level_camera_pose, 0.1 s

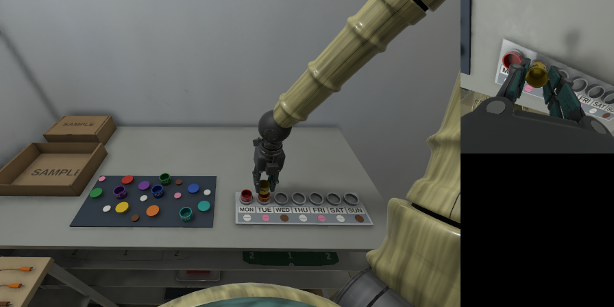R 114 548 452, -1 100 -1, 100 1 10, 36. Base. Head -24 42. Camera 639, 0 67 74, 100 0 0
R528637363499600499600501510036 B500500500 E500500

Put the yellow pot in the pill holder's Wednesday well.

R540638361500600499600500510027 E501500
